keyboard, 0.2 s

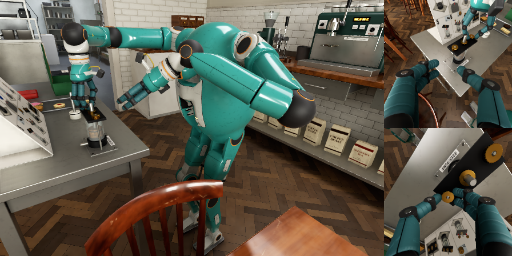R -370 274 752, 0 100 0, -16 0 -99, 22, tips 0 -21 146, 12 17 146, -12 19 146. L -188 212 629, -79 60 11, 12 -1 99, 34, tips 0 26 146, 12 -25 147, -12 -25 147. Base. Camera 1268, 1 43 90, 100 -3 0

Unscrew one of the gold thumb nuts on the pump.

R> r1 s1 e23 z2 L> x1
